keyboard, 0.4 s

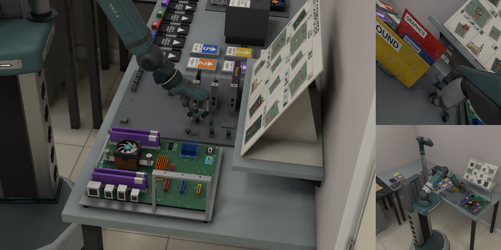R 52 1019 1388, 10 99 -2, 98 -11 -14, 1, tips 15 35 124, 16 57 125, 6 44 70. Base. Camera 1040, 1 60 80, 100 -2 0

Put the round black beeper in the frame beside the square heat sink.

> r11 x1 middle 0 0 -3
